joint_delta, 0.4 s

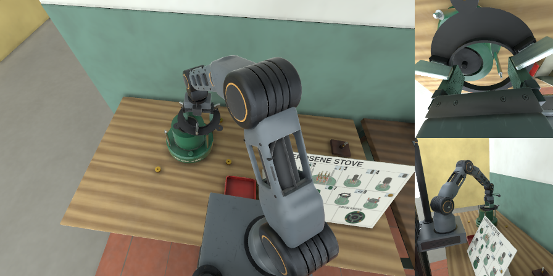R joints -35 39 91 0 51 29, 475 287 216, -1 -1 -100, 9 -100 1, 88. Torso joints 587. Base. Head 9 58. Camera 8 177 820, 52 8 -85, 16 -99 0

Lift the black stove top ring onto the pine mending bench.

R614459563497478389506 B500500500
